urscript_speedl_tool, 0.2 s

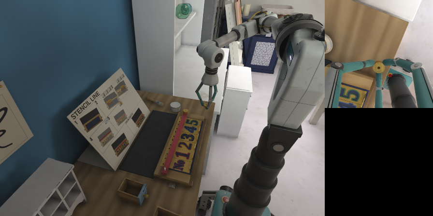R 233 660 895, 0 100 0, 88 0 -48, 21, tips 0 -17 199, 15 8 199, -15 8 200. Base. Camera 716, -1 60 80, 100 2 0

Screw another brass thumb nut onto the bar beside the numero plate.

speedl(in_tool([-0.112, -0.003, -0.081, -0.01, -0.01, -1.06]), a=5)
rq_move(245)
set_thumb([0.000, 0.000, 0.000])
set_index([0.002, 0.005, -0.001])
set_middle([0.000, 0.000, 0.000])
set_base([0.000, 0.000, 0.00])
